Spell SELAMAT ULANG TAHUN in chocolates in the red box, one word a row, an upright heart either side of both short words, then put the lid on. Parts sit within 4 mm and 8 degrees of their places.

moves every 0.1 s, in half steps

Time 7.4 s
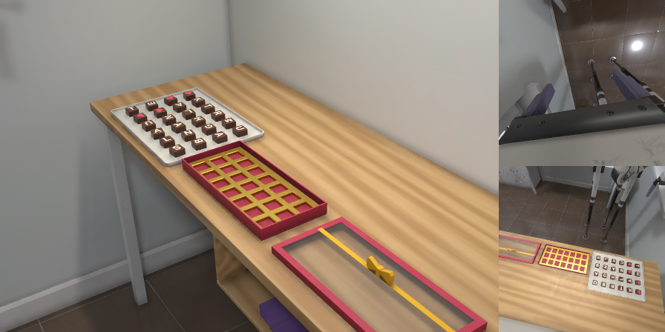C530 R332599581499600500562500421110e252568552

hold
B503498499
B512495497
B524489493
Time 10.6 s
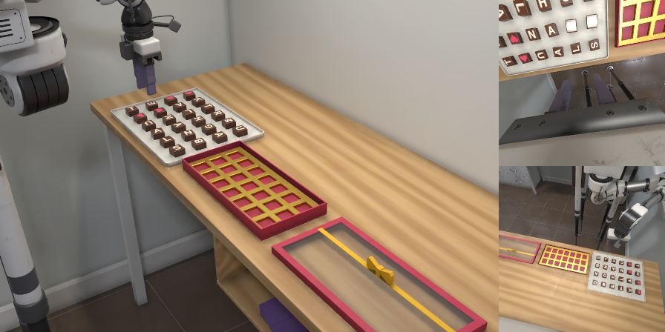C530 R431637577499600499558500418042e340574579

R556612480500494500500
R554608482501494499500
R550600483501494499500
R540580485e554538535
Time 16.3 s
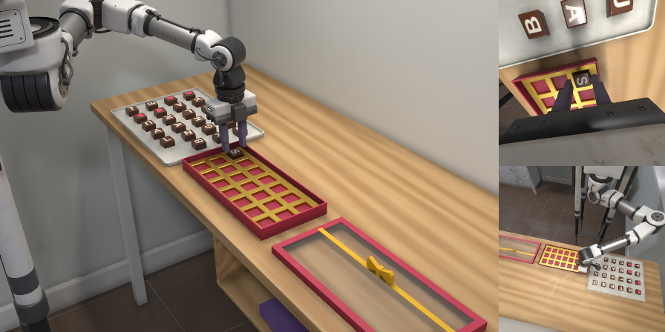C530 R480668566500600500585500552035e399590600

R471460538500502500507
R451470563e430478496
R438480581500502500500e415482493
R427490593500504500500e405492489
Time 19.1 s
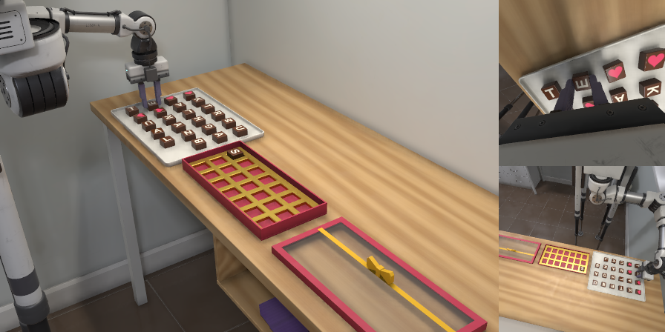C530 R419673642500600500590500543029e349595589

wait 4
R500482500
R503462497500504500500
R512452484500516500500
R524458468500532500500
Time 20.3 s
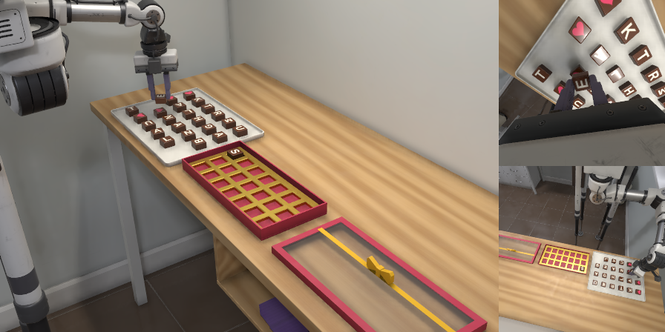C530 R430662628500600500600500495029e350589589

R569500411500588500500e528500514
R569502411500588500500e533504517
R568500413500588500500e542504519
R569500411500588500500e546504520
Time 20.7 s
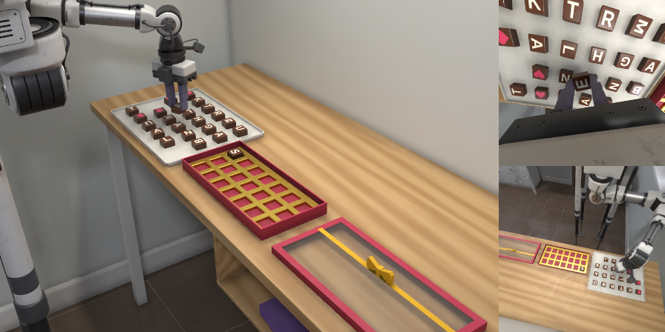C530 R444662610500600500578500437029e357589592

R569500411500588500500e553504521
R569500411500588500500e563506522
R568500413500588500500e565504521
R568500413500588500500e573508520
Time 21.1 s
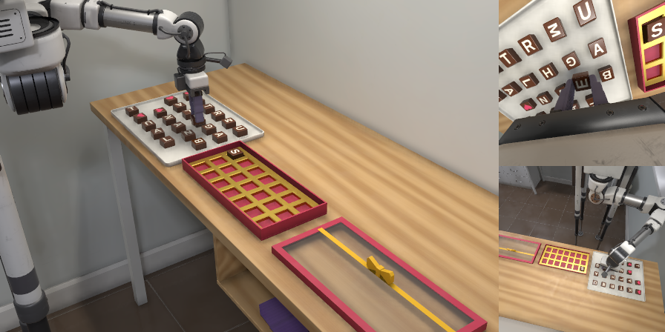C530 R458662593500600500527500404029e369590597

R568500413500588500500e579506517
R569500411500588500500e583506516
R568504410500588500500e590508511
R569504411500588500500e592510508
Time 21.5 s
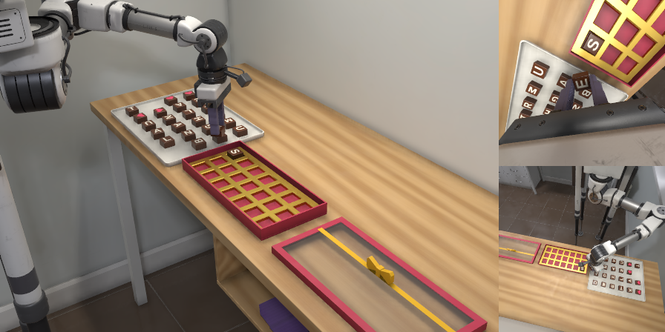C530 R472662575500600500465500406029e386591600

R565508416500586500500e592512502
R561508423500580500500e592512497
R549512437500564500500e575512495
R536512454500546500500e554506494
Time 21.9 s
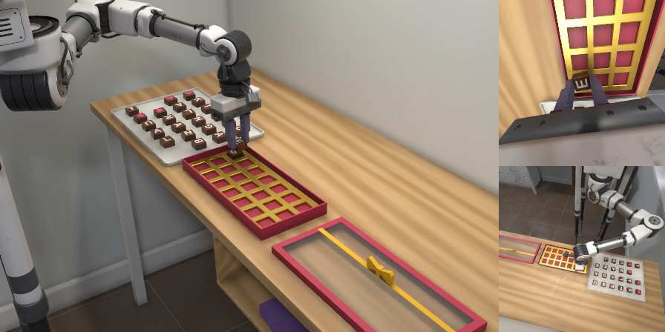C530 R484664559500600500421500438029e404593599

R517508475499524499500
R507502490
hold
R500500500500500500500
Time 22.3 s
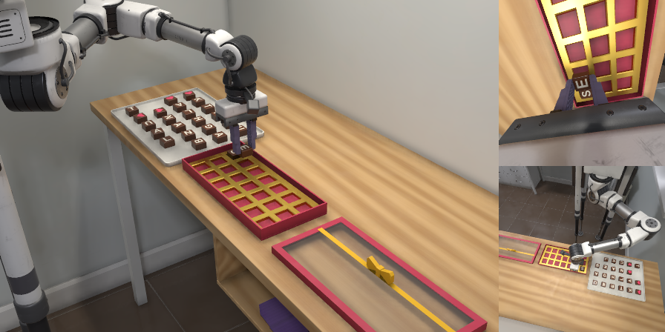C530 R486665556500600500415500448029e408594599

hold
hold
R501512501
R503522500
R503528500
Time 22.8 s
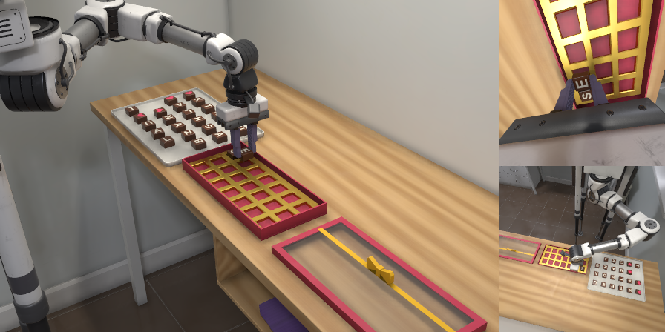C530 R486668556500600500415500447029e408595599

R501524501
R500520500
R500516500
R500512500
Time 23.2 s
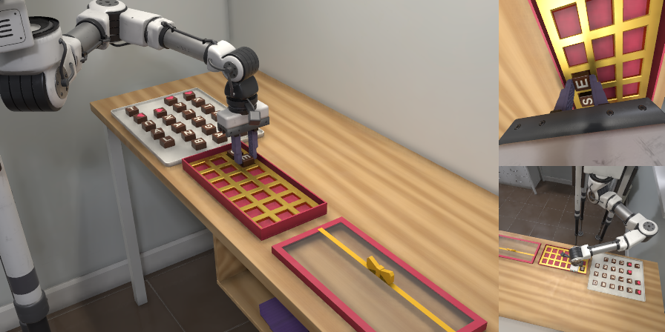C530 R487672556500600500415500447029e409598599

R499508501500498500506
R500504500
R500502500500500500500
hold
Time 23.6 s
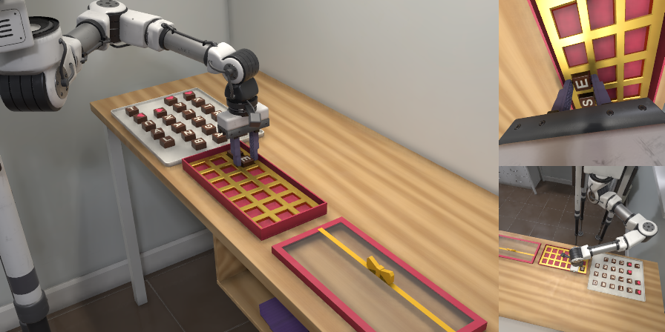C530 R487672556500600500415500447035e409598599

hold
hold
R500480500
R497460503
R488452522e476472503
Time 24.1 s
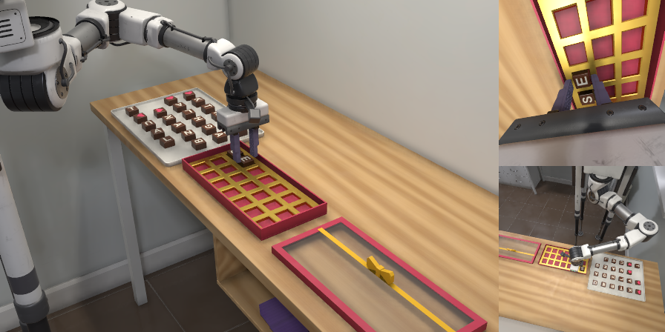C530 R486669556500600500415500447035e408597599

R475458545500502500507e456468504
R459470576
R445482596500504500500
R436492612e400498501
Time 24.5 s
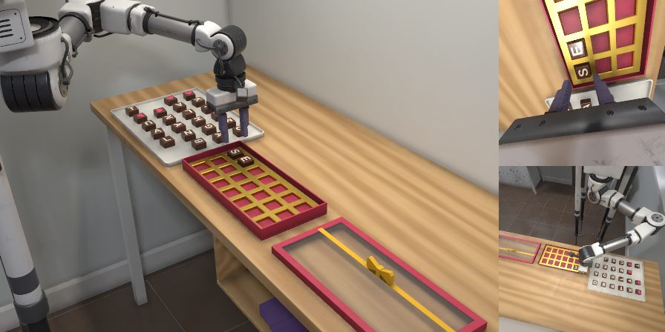C530 R479662570500600500414500448042e395593600

R432496617500504500500e402496495
R431500621501504501500e409494491
R431500621501504501500e422500488
R432502620501504501500e429504487
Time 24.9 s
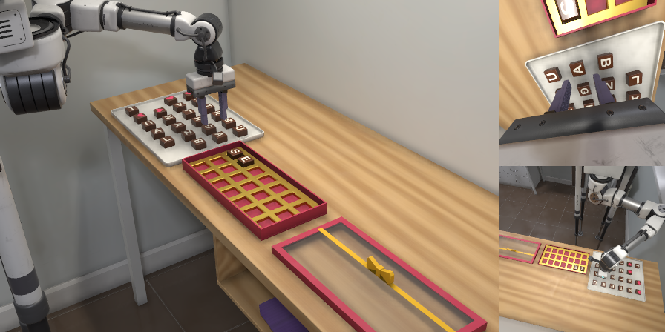C530 R465662594500600500413500451042e376592599

R432504620e437506486
R434512615500504500500e450508487
R438514608e461510489
R451520587503504500500e474514493
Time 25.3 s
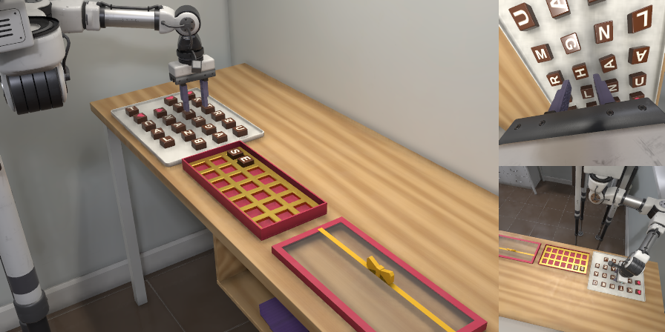C530 R452664617500600499412499453042e365594596

R465520563e487512496
R480514534
hold
R501500501500500500500
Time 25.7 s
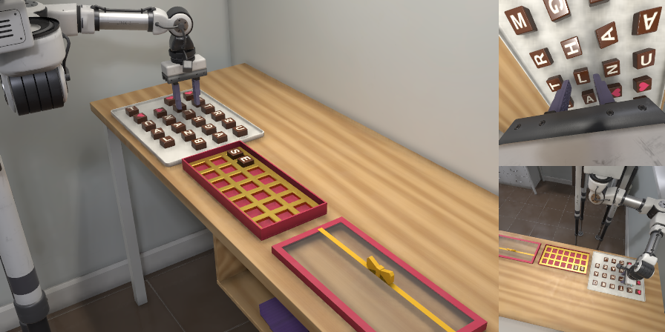C530 R447666625500600500411500454042e363596595

hold
hold
R500512497
R499526499
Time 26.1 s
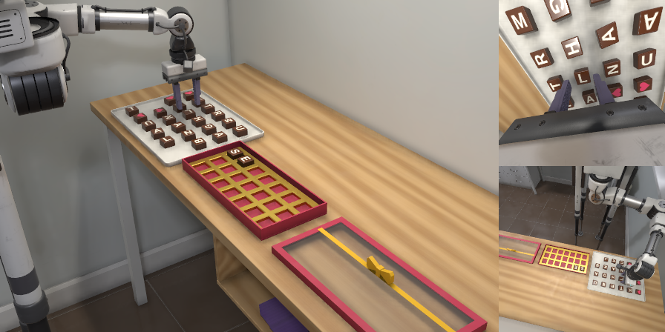C530 R447667625500600500411500454042e363596596

R499532499
R500526500500498500485
R501516499
R500508500500500500500
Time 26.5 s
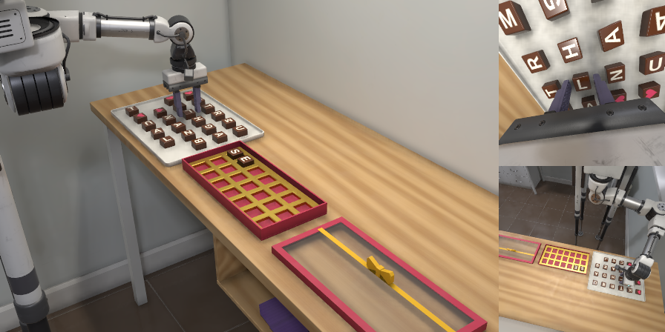C530 R447672625500600500412500453042e363599596

hold
hold
hold
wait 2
R500480500
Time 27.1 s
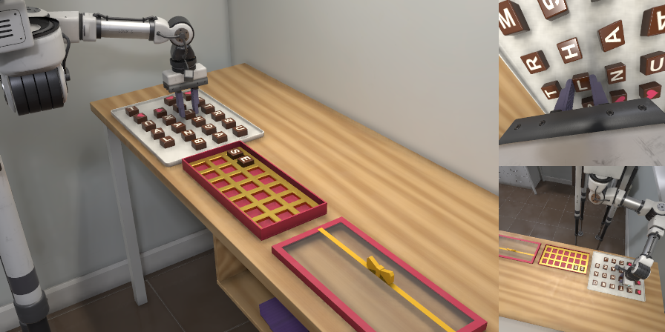C530 R447673625500600500411500454029e363600596

R503460497500498500500e499472499
R513452480500488500500
R526458456500474500500
R543470428500458500500
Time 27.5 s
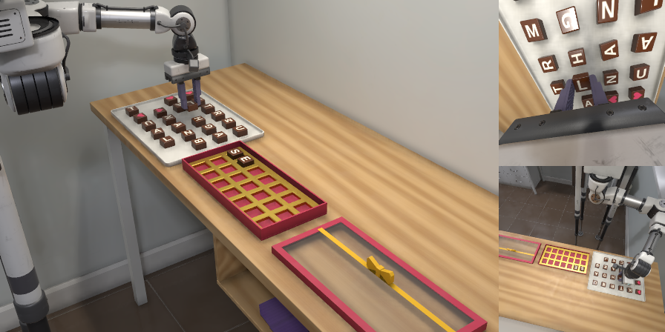C530 R450664619500600500418500443029e364595596

R555478407500444500500e530484508
R561490391499436499500e542484511
R565496386499432499500e556486513
R566500385497430500500e566490514
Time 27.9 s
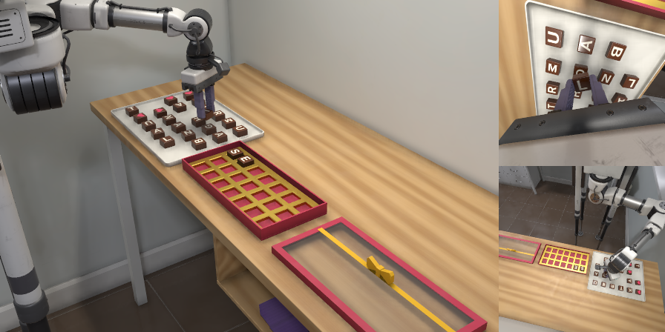C530 R463662598500600501450501413029e372592598

R568500383497430500500e577494513
R568502383497430500500e584498511
R568500383499430499500e594498507
R566502382499428499500e598496502
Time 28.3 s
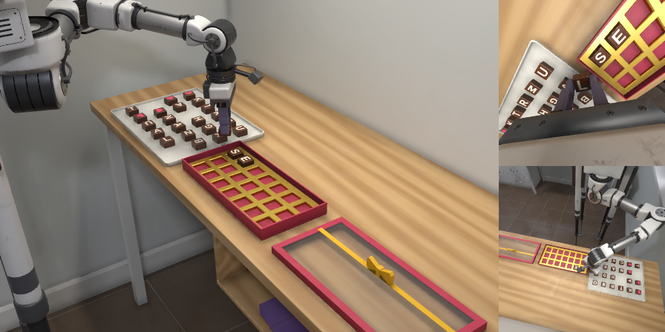C530 R477662574500600500497500400029e389590600

R565504383499428499500e603498496
R564506388497432500500e609504490
R560510398499438501500e604508486
R548512417499448501500e588506483
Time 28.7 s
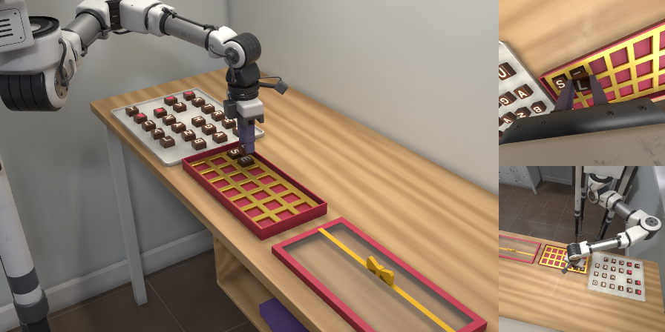C530 R489663552499600500541501409029e410590598

R535514437499462499500
R520508466499478499500
hold
hold
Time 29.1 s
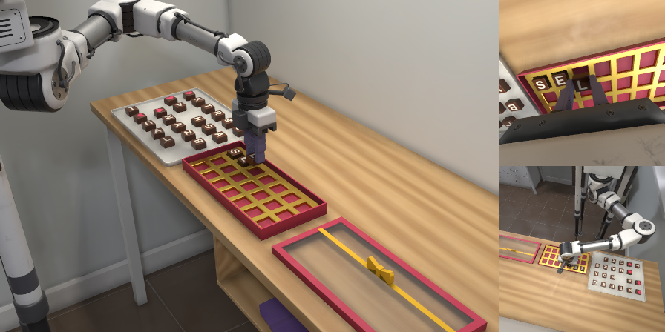C530 R493665546500600500553500415029e419592596

hold
hold
R501510501
R503522500500502500500
R503528500
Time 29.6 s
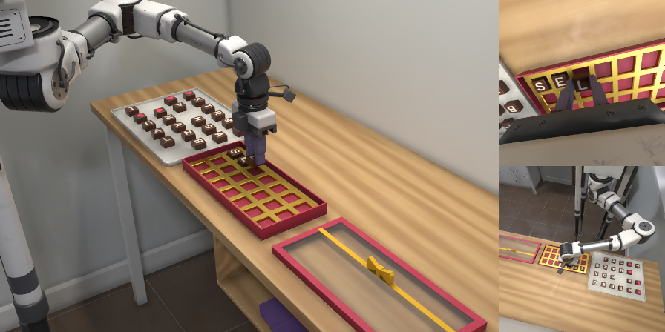C530 R493667546500600500553500415029e419593596

R501524501
R500520500
R500516500
R500512500
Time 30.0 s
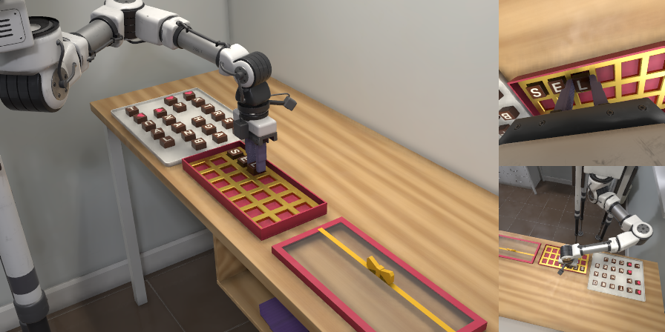C530 R493671546500600500552500415029e420596596

R500508500500500500506
R500504500
R500502500
hold
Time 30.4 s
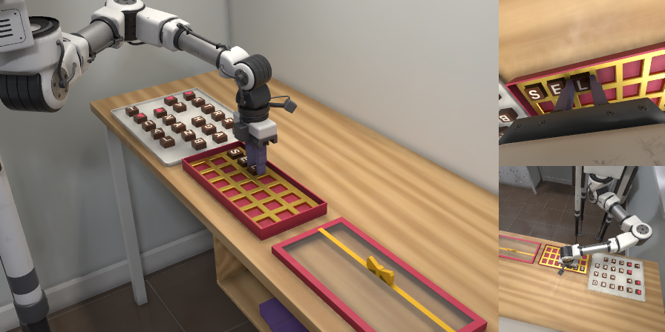C530 R493672546500600500552500415032e420596596

hold
hold
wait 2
R500480500
R497460503e490474502
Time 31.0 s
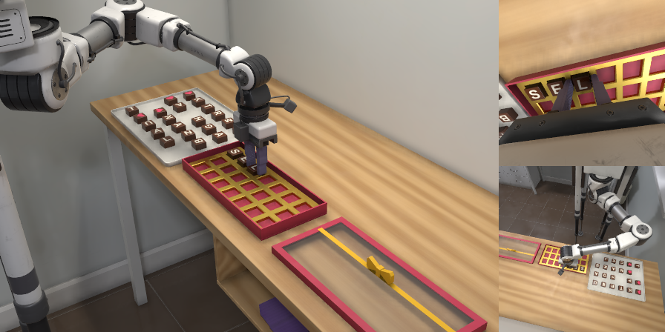C530 R493671546500600500552500415035e420596596

R480452517e471466506
R459458533500502500507
R433470553500504500500
R413480570500504500500e382484517
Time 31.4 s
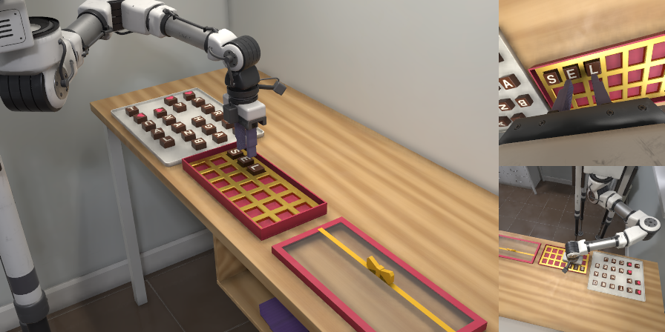C530 R486663553500600500551500414035e409590598

R398492580500504500500e360486511
R391498585500506500500e351490501
R390500586501506501500e354494489
R388500588501506501500e357494476
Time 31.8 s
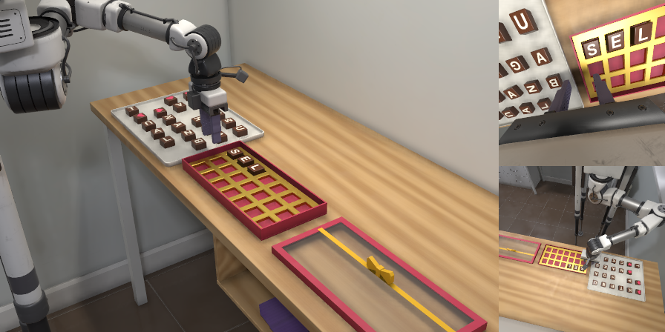C530 R464662569501600500548500412042e380588599

R390502586501506501500e364496466
R390506586e375498457
R395510583501504501500e384502452
R402514579501506501500e398504451
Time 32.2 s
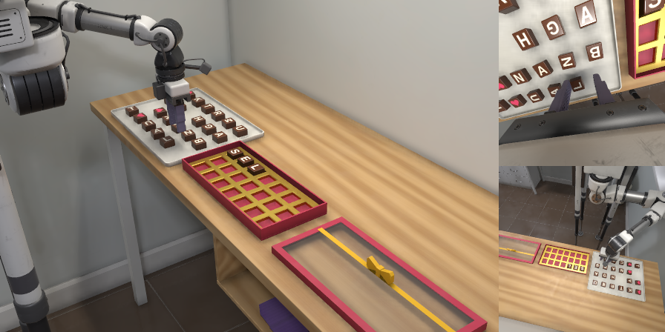C530 R442663586500600500545500411042e353588591

R421518564e426506460
R442520547e453504471
R469516526499502501500
hold
